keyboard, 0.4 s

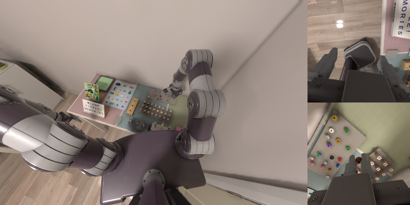R 161 733 472, 1 100 2, 56 1 -83, 14. L -488 626 183, -1 100 0, 56 0 83, 94. Base. Camera 860, 0 87 49, 100 0 0

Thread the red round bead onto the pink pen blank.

R> a64 r49 s38 q2 x14
